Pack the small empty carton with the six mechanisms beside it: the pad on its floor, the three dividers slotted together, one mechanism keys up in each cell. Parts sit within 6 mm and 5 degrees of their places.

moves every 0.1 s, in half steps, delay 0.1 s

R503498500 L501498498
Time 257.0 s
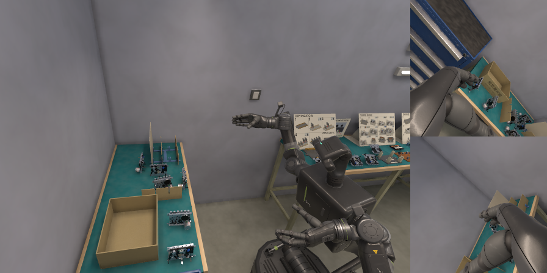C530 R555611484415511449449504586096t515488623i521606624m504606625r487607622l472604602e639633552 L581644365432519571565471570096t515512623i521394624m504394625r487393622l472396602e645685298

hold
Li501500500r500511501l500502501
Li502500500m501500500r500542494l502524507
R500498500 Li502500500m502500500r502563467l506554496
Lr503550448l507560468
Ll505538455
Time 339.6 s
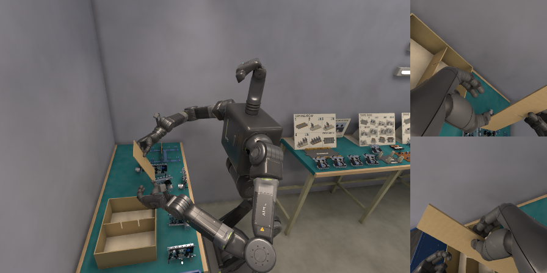C530 R435652453510529405404530499000t515540623i524551625m506552624r490543556l478542551e489644567 L449664416466507594583455533035t515478625i524428625m506428625r490459566l479460559e555659343

R503508467471508479500
R504506470475506483500
R503504477483506489500
R501500488492504494500
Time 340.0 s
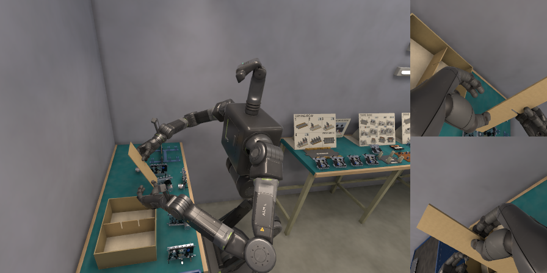C530 R435653446508510401409542497000t515540623i524551625m506552624r490543556l478542551e491652562 L449664416466507594583455533035t515478625i524428625m506428625r490459566l479460559e555659343

R502500497497502498500
R502498501
hold
hold
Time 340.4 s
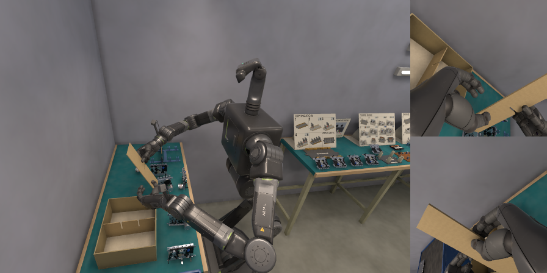C530 R435653445507507400410544497000t515540623i524551625m506552624r490543556l478542551e491653562 L449664416466507594583456533035t515478625i524428625m506428625r490459566l479460559e555659343

L495500516501502498500t500493500i500505500m500505500
L487502533501504498500
Rt505537478i495480489m498479485 L480504551501506498500t500493500i500505500m500505500
L479506555501504498500t500494500i500505500m500505500
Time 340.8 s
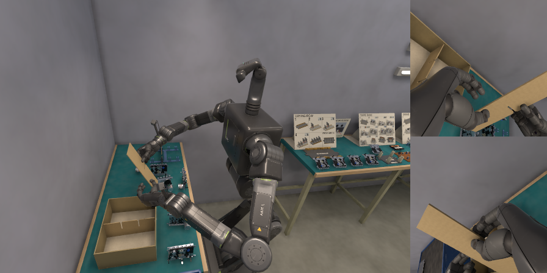C530 R435653445507507400410543497000t515540623i523551625m506552624r490543556l478542551e491653562 L447665422469507595583454531024t515472625i524433625m506432625r490459566l479460559e551663347

L483502550501502498500i500505500m500505500
L489502540t500495500i500505500m500505500
L494500523t500495500i500505500m500505500
Lt500495500i500505500m500505500
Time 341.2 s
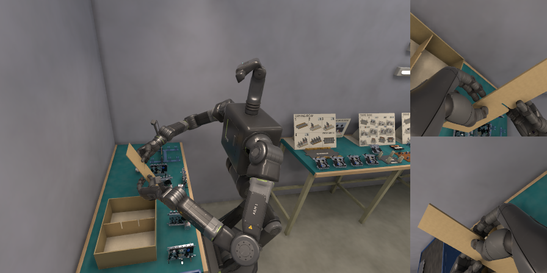C530 R435653445507507400410544497000t515540623i523552625m506551624r490543556l478542551e491653562 L444666430470506595583454530012t515466625i524439625m506439625r490459566l479460559e546667353

Lt500495500i500505500m500505500
Lt500494500i500505500m500505500
Li500505500m500505500
Lt500500499i500505500m500505500
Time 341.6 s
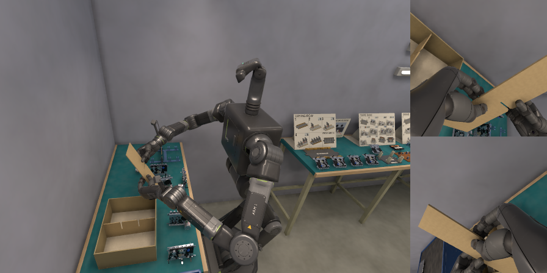C530 R435653445507507400410543497000t515540623i523551625m506552624r490543556l478542551e491653562 L444666430469506595583454530001t515461625i524445626m506444626r490459566l479460559e546668353

Lt501490496i499504498m500503498
Lt503472488i497510495m499510494r500500498l500500498
Lt506458476i496517491m498516489r500500497
Lt506457473i495520489m498520487l501500497
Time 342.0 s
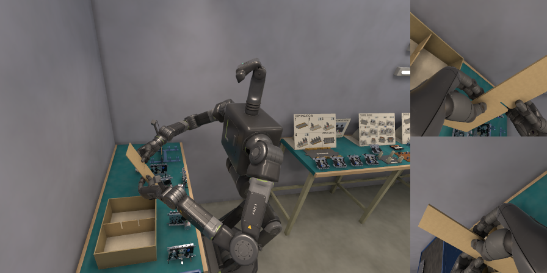C530 R435653445507507400410543497000t515540623i523551625m506552624r490543556l478542551e491654562 L444666430469506595583454530000t515458624i521446625m507445625r490459564l479460558e546668353

Li497521489r500500497
Lt507459474r500500497l501499498
Ll500500498
Lr500500497l500500498
hold
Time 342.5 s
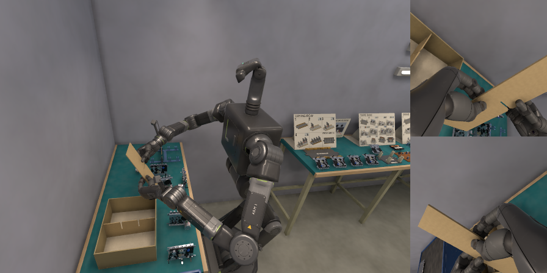C530 R435653445507507400410543497000t515540623i523551625m506552624r490543556l478542551e491654562 L444666430469507595583454530000t516458624i525447625m507446625r490460559l479460554e546668353

Li494520490r500499497l500499498
hold
L504498501
Lr500499498l500499498
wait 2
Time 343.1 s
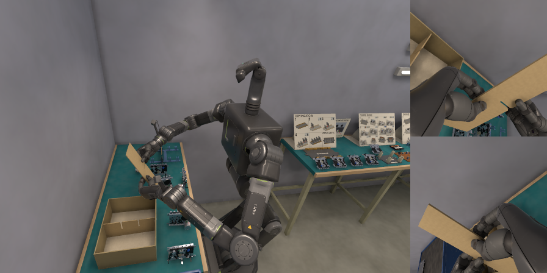C530 R435653445507507400410543497000t515540623i523551625m506551624r490543556l478542551e491654562 L444666430469506595583454530000t516457624i524446625m507446625r490458556l478459551e546668353

Rt502520491i498489495m499489493
Rt500499500i500499500m500499500
Ri500501500m500501500
Rt500499500i500502500m499502500
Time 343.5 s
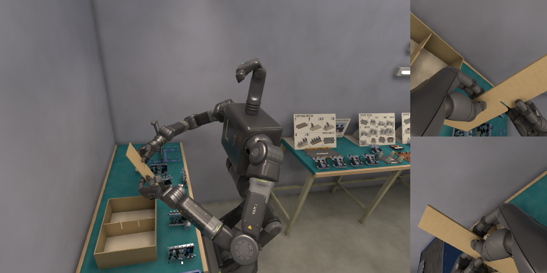C530 R435653445507507400410543497000t515538624i523552625m508552625r490543556l478542551e491653562 L444666430469506595583454530000t516457624i524446625m507446625r490458556l478458551e546668353

Ri500502500m500502500
Rt500499500i500503500m500502500
Rt500492500i500509500m499510500r500499504l500499503
Rt500487500i500514500m499515500
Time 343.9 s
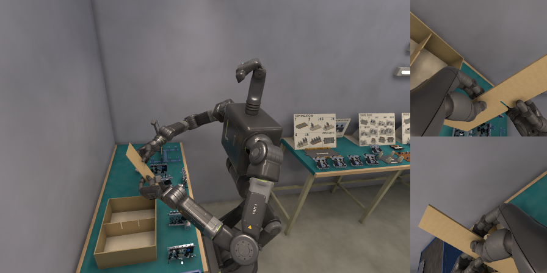C530 R435653445507507400410543497004t515536624i523555625m508555625r490543556l478542551e491653562 L444666430469506595583454530000t516457624i524446625m507446625r490458556l478458551e546668353

Rt500486500i500515500m499515500r500498507l501498506
Rl500499504
Ri501505500r500501503l500500503
Rm500501501r500500502l500500502
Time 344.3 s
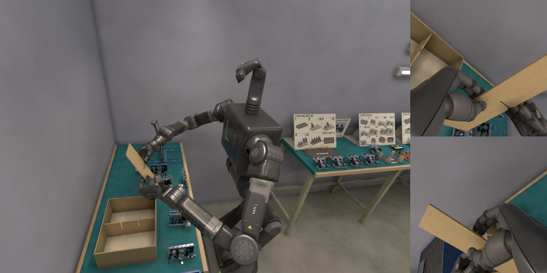C530 R435653445507507400410543497034t515522624i523571625m507571625r490541563l478540557e491653562 L444666430469507595583454530000t516457624i524446625m507446625r490458556l478458551e546668353

Rr500500502 Lt505460475i494521489r499499500
Rr500499502
R500498513l501500501
R499498540
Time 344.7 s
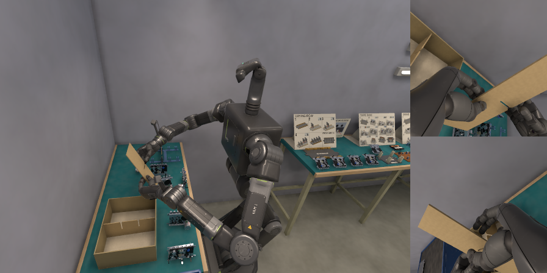C530 R435653446507507400410543497036t514521624i524572625m507572626r490541566l478540558e491653562 L444666430469506595583454530000t516458624i524447625m507446625r490457556l478458551e546668353

R498502570506498502500
R498510593517494508500l500499501
R499518601526492513500 L502490501496502499500
R502524598532492515500 L500478500488502499500
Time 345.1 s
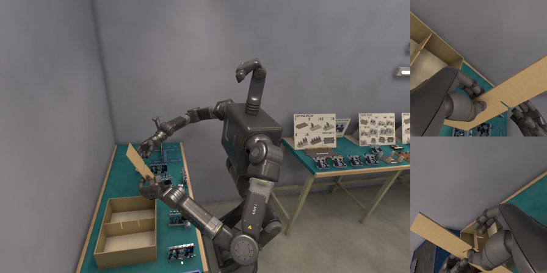C530 R435655462509517402408540499036t514521624i524572625m507572626r490541566l479539560e496641576 L444665430470507595583454530000t516458624i524447625m507446625r490457556l478458551e546667353

R502526591534492514500 L502468491480502500500
R503526584536490516500 L502464478471502498500
R502526578535490517500 L502466466464502497500e473452466
R502526575535492517500 L501474460462502496500e474448465
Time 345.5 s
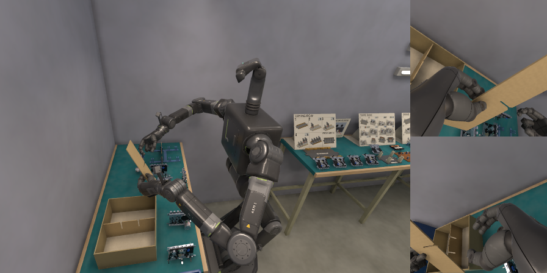C530 R435662480511541409404529501036t514521624i524572625m507572626r490541566l479539560e502629585 L444660427471525592583458537000t516458624i524447625m507446625r490457556l478458551e541661349

R501524572536492516500 L503482457462502496500
R503524571536492516500 L503486457461504497500
R504524569534490514500 L503488461461504497500
R504524569534490514500 L503490461461504497500
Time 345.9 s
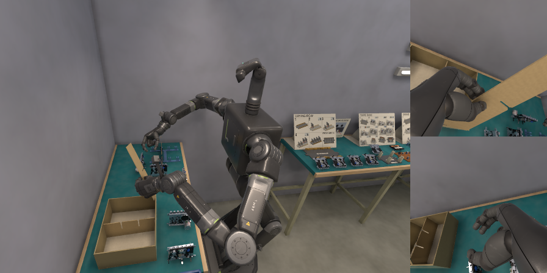C530 R435668496510562422402518501036t514521624i524572625m507572626r490541566l479539560e508623589 L445658418474549583583468545000t516458624i524447625m507446625r490457556l478458551e538652344

R502524568536492516500 L501492463462502496500
R502524565535492517500 L501494463462502496500
R504526567535492517500 L502494466461502497500
R504524567535492517500 L503496464460504496500
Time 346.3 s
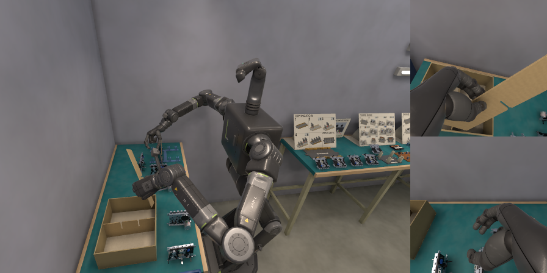C530 R435674510506580440400507499036t514521624i524572625m507572626r490541566l479539560e513618592 L445658410477570567583478551000t516458624i524447625m507446625r490457556l478458551e534646342

R505524568536492516500 L502500466461504495500
R504526569534492514500 L502504466461502495500
R503528571534492514500 L502508468461502497500m498521486
R504530572533492516500 L501512470461504497500
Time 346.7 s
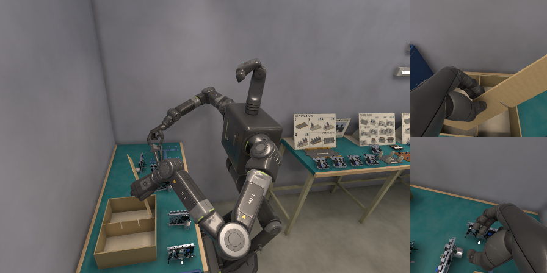C530 R435680525500592461400497493036t514521624i524572625m507572626r490541566l479539560e518614594 L445659403480586546583490554000t516458624i524447625m507446625r490457556l478458551e530641341

R505530575535490517500 L501518473461504497500
R505534578536492516500 L501524476462502496500
R504536579534492514500 L500530480462502496500e481492508
R504540582532492515500 L501538486461502497500
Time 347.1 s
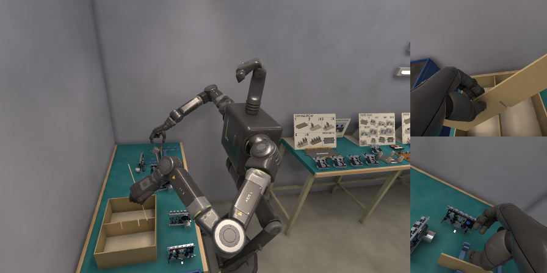C530 R435688542491598484402488485036t514521624i524572625m507572626r490541566l479539560e522611596 L446665397483596523585502553000t516458624i524447625m506446625r490457556l478458551e526640342

R504540567526494513500 L501542493461502497500
R504536544517496508500 L501544498464502497500
R502526520509498505500 L502538501470502496500
R499512507 L502534501477502497500
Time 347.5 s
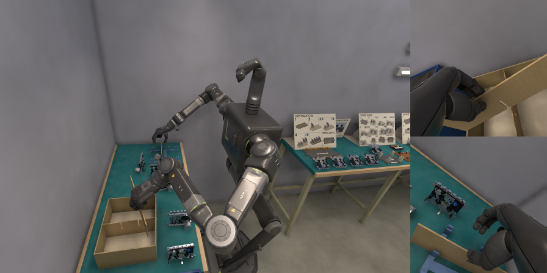C530 R435695553485599496403484480036t514521624i524572625m507572626r490541566l479539560e523610596 L446673396486599498586513550000t516458624i524447625m506446625r490457556l478458551e522641346

L502524501486502499500
hold
R502496497
L501498498
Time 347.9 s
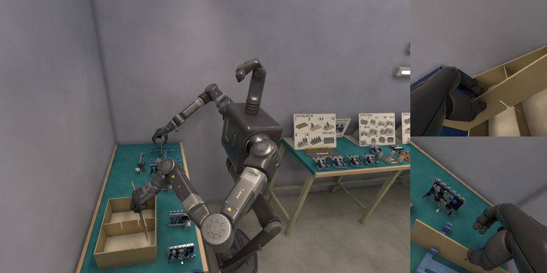C530 R435696553484599497403484480036t514521624i524572625m507572626r490541566l479539560e522611596 L446676396486599492586516548000t516458624i524447625m506446625r490457556l478458551e521643348

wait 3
L500500497
R501496498
hold
hold
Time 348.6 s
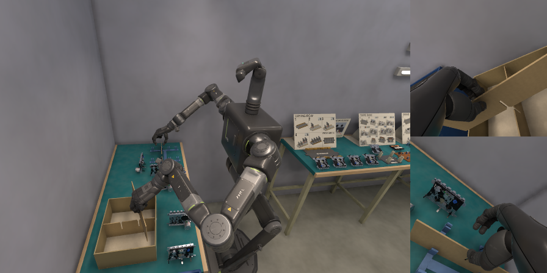C530 R435695553484599497403484480036t514521624i524572625m507572626r490541566l479539560e523610596 L445677396486599492586516548000t516458624i524447625m506446625r490457556l478458551e521643348

Lt505460476i494522488m499520487
hold
R501500498t501502501i500499501m500497500 L501500498
R507510498500502500500t501504501i500496501m500494500 L501512498501500498500
R514522496t500504500i500495500 L503526500501502498500
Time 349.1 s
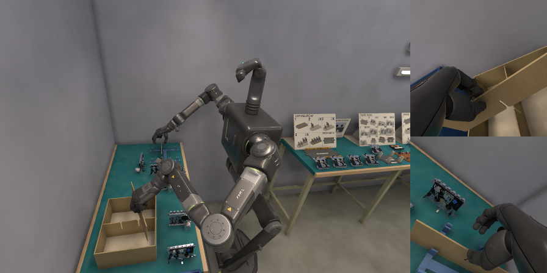C530 R435696553484599497403484480034t515522624i524572626m507570626r490541566l479539560e522611596 L445677396486599492586516548000t515458624i523446625m506446624r490457556l478458551e521643348

R515534494502502501500t500506500i500493500m500494500 L503534500501502498500
R511540496502502501500t500505500i500493500m500494500 L501536498
R507538498t500505500i500494500m500494500 L501534498e504508501
R506530499t500505500i500493500m500494500 L501528498
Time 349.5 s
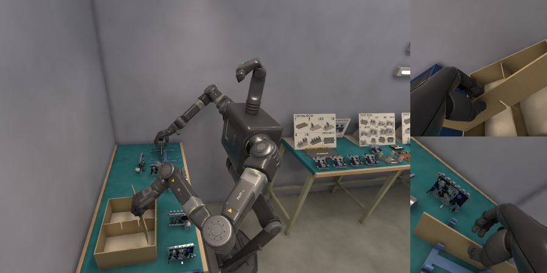C530 R438703552484599497403484482020t515528625i524564626m507562626r490541566l479539560e521614595 L446684396487599493587514548000t515458624i523446625m506446624r490457556l478458551e522646348

R503516500t500505500i500494500m500494500 L501516498
Rt500505500i500494500m500494500
Rt500505500i500493500m500494500
Rt500505500i500493500m500495500
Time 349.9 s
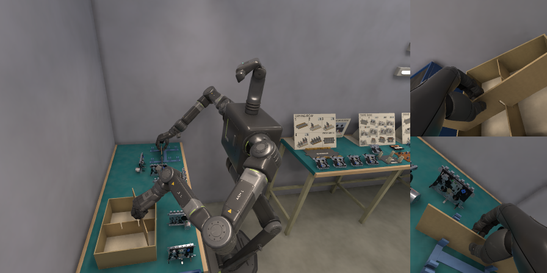C530 R438706552484599497403484482007t515534625i524556626m507555626r490541566l479539560e520615595 L446687396487599493587515548000t515458624i523446625m506446624r490457556l478458551e522646348

Rt500506499m500496499
Ri499496498 L501500498500502500500
Rt502521491i496489495m498489494r500500498l500501498 L500502497500506500500
Rt505536481i494482491m498482489r500500497l501500497 L497506495501512498500
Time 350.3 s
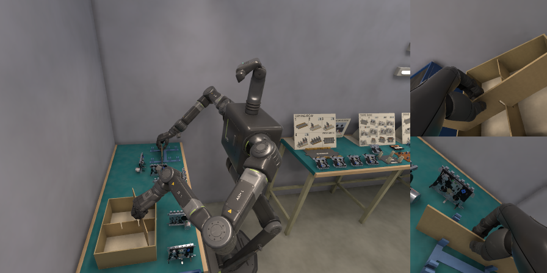C530 R438706552484599497403484482000t515537625i524551626m507552626r490540566l479539560e520615595 L446687396487599493587515547000t515458624i523446625m506446624r490457556l478458551e523646348

Rt507542474i494478488m498479485l501500497 L492510494501522498500
Rt507540475r500500497l501501497 L489514494501528498500
Ri493478488r500500497l501500497 L488518493503530500500
Rm498479486r500500497l500500498 L488522496503528500500
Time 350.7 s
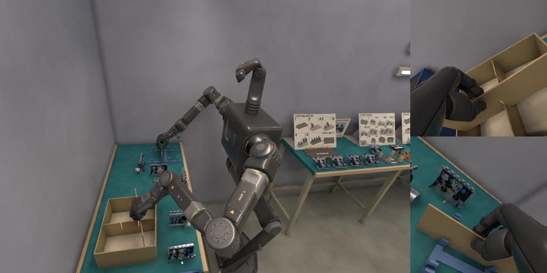C530 R438706552484599497403484482000t515540623i523551625m506551625r490540562l479540556e520615595 L444689396488599495593513533000t515458624i523446625m506446624r490457556l478458551e526645345

Rr500500497l500500498 L489530494502522501500
L492542497502516501500
Rr500501497l500501498 L494552495500508500500
L497556498t504461476e502516507
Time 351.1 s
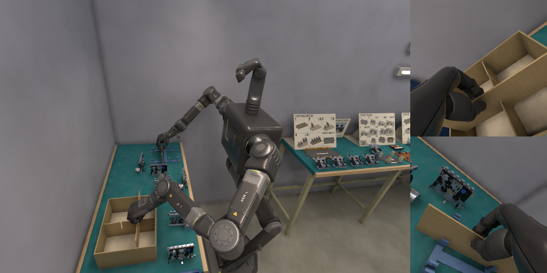C530 R438706552484599497403484482000t515540623i524551625m506551625r491540559l479540553e520615595 L442697395487599498597513520000t515458624i523446625m506446624r490457556l478458551e528646345

L501550498
Rt506539476r499501499l500501499 L501538498
L501520498
hold
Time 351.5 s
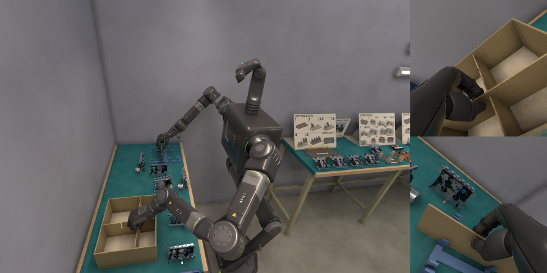C530 R438706552484599497403484482000t515540623i524551625m506551625r490542557l478541552e520615595 L441706395487599498597513519000t515458624i523446625m506446624r490457556l478458551e528649346

Rr500502499
hold
L501502498
R500490497 Lt502475488i497514493m499513493
R500470497 Lt500496499i500502499m500502499
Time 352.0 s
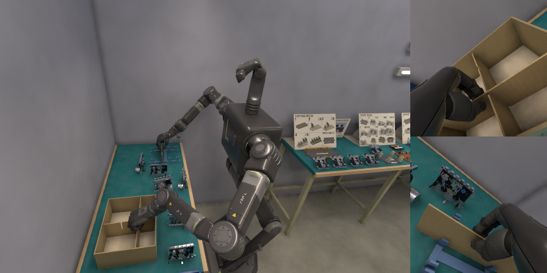C530 R438706552484599497403484482000t515540623i524551625m506551625r490543556l478541551e520615595 L441706395487599498597513519000t515458624i522446625m506446624r490457556l478458551e528649346

R500442497498502499500 Lt500501500i501499500m500499500
R500414500492502497500 Lt500501500i501499500m501499500
R500398503488504493500 L502500497t500501500i500498500m500498500
R500390503482506491500 L501496498t500502500i500498500m500498500
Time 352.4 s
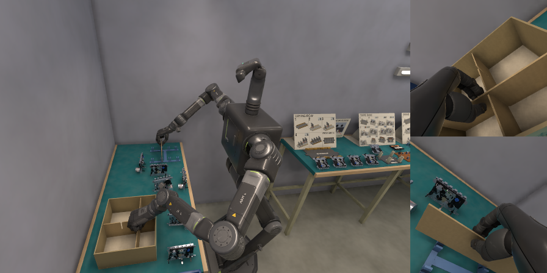C530 R438691553486599493402485484000t515540623i524551625m506551625r490543556l478541551e525607596 L441706395487599498597513519002t514461624i523444625m506444625r490457556l478458551e528649346

R500390500476506489500 L500486497t501509499i500492500m500492500r500501502l500501502
R498394499471506488500 L498466499t501514499i500488500m500487500r500501504l500501503
R498394493470506486500 L500446497t500516500i500485500m500485500r501503505l501503504
R499396476467506487500 L501422498498502506500i501491500m500491500r500501506l501501505
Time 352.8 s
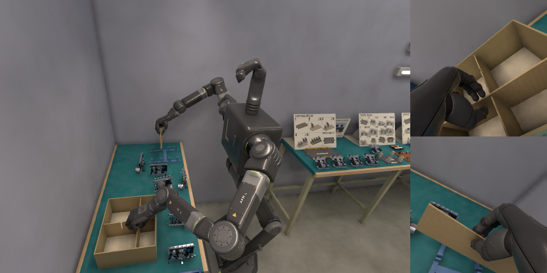C530 R438670552493597477401491491000t515540623i524551625m506551625r490543556l478541551e531597597 L441701395487599498597513519027t515473624i523432625m506431625r490459560l478460554e528647345

R499402453466506486500 L505406497497506513500e506462477
R497422429464508484500 L513396493495508519500r500499503l500500503
R497444411464508484500 L522398485493510522500r500500502
R495470399462508483500 L539408473493510522500r500500502l500500502
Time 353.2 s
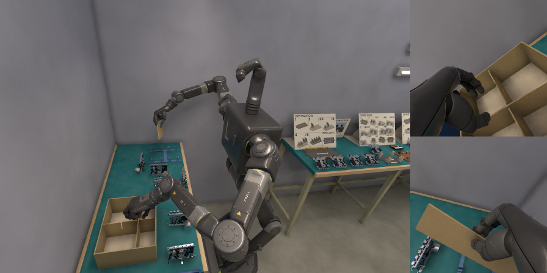C530 R437653537502587452400501497000t515540623i524551625m506551625r490543556l478541551e531598597 L444679393473596494595527513036t515479624i524428625m506427625r490459565l478461558e532640339

R494486398464508484500 L553422458494512521500
R496498395464508484500 L571446446499514512500
R496502395464508484500 L578466437503514505500
R497502398464508484500 L581484436506512499500
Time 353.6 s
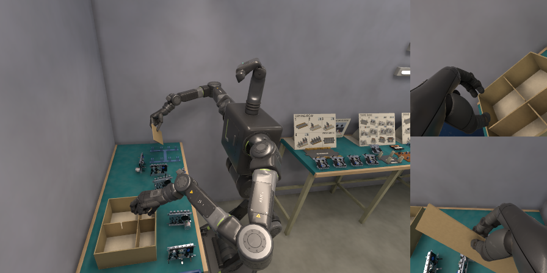C530 R437652518507574433401511501000t515540623i524551625m506551625r490543556l478541551e522608596 L456669384466594496594535505036t515479624i524428625m506427625r490459566l478461559e550630329

R497502398466508486500 L573494443504510498500
R496502395466508486500 L557498453503508500500
R496504395466508486500 L538500469
R495504394465508483500 L521500483
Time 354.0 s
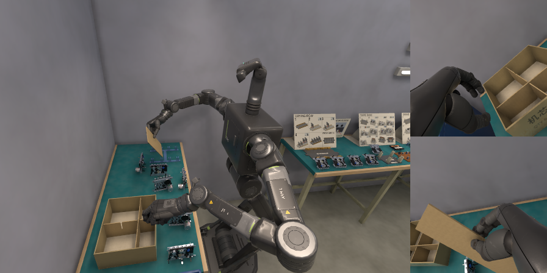C530 R436652497510555417402522502000t515540623i524551625m506551625r490543556l478541551e512622591 L468668375465594500594535501036t515479624i524428625m506427625r490459566l478461559e568619326

R494506391465508483500 L508500493501502498500
R493504390466510486500
R494504388466510486500 L497500498500500500500
R497504388466508486500
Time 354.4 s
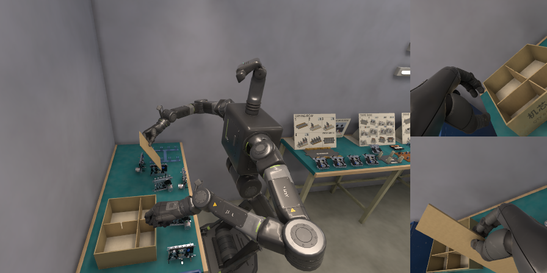C530 R435652474510533406406533501000t515540623i524551625m506551625r490543556l478541551e501637581 L469668374466594500594534500036t515479624i524428625m506427625r490459566l478461559e570618326

R498504389470508486500
R497504394471508488500
R497502401476506489500
R497502423482504491500
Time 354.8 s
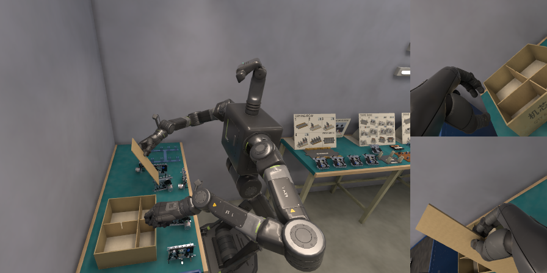C530 R435652452508513401409541498000t515540623i524551625m506551625r490543556l478541551e495655565 L468669374466594500594534500036t515479624i524428625m506427625r490459566l478461559e570618326

R499500446488504496500
R500500474494502498500
hold
Rt505539477m497478485
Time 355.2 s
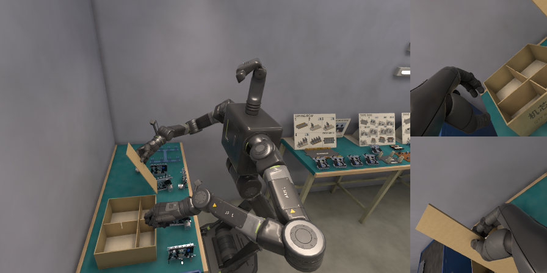C530 R434652444507507400410544497000t515540623i524551625m506551625r490543556l478541551e493660558 L468669374466594500594534500036t515479624i524428625m506427625r490459566l478461559e570618326

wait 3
L500498503
R500500503
hold
L500498503
R500498503
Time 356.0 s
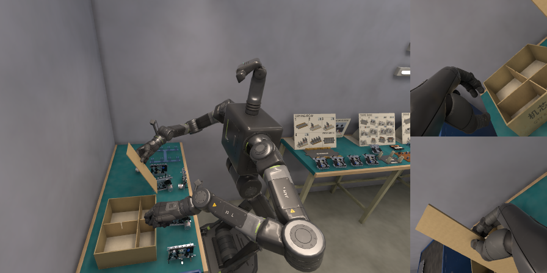C530 R434653445507507400410544497000t515540623i524551625m507551625r490543556l478541551e494660558 L468669374466594500594534500036t515479624i524428625m506427625r490459566l478461559e569618326

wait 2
L497496510507498498500
L491496521517496495500
L485494529528494494500
L482494532533492493500
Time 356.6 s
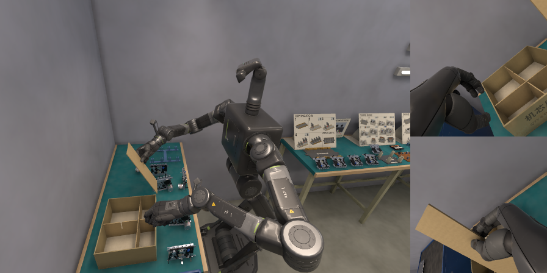C530 R434652445507507400410543497000t515540623i524551625m507551625r490543556l478541551e494660558 L467668377468594506595532504036t515479624i524428625m506427625r490459566l478461559e567620326

L481494534537490491500
L483494535539490493500
L484494533539492493500e480506502
L485496532540492491500
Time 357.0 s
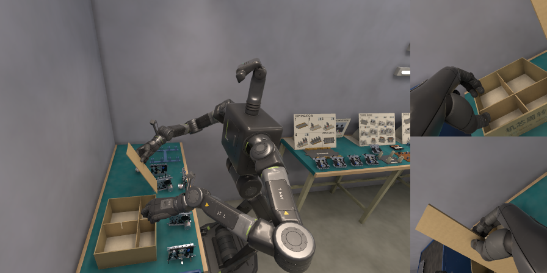C530 R434652445507507400410544497000t515540623i524551625m507551625r490543556l478541551e494660558 L464667384471591529595524518036t515479624i524428625m506427625r490459566l478461559e563622326

L485496529540490491500
L485496529540490491500
L486496530539490493500
L488498529539492493500
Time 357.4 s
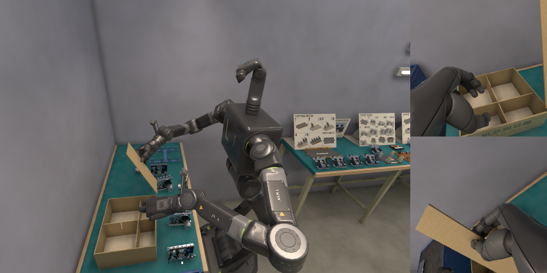C530 R434652445507507400410544497000t515540623i524551625m507551625r490543556l478541551e494660558 L461667391474582552595512529036t515479624i524428625m506427625r490459566l478461559e560624327

L488498529540492491500
L486498527540490491500
L486498530540490491500
L486500530539490493500
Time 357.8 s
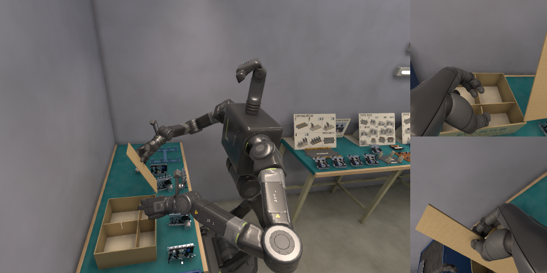C530 R434652445507507400410544497000t515540623i524551625m507551625r490543556l478541551e494660558 L458666397474566571593497536036t515479624i524428625m506427625r490459566l478461559e558628328

L488500531539490493500
L488500531539492493500
L488498531540492491500
L487498533540490491500
